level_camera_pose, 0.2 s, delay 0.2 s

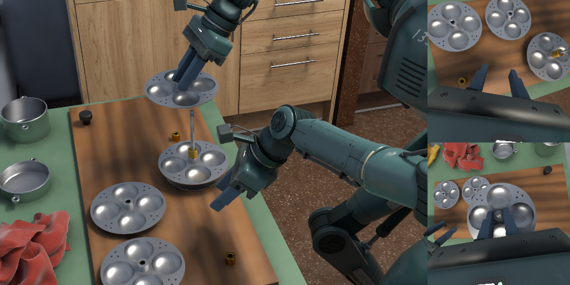R -63 613 1012, -53 82 -21, -38 -1 92, 20. L 13 734 811, -56 82 11, 19 -1 98, 44. Base. Camera 1611, 0 60 80, 100 0 0
R484653503447582479462499592020 L503684453444582511519499598044 B500500500

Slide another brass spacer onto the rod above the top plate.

R489656493447582478461499592000 L507689432443582506510500600044
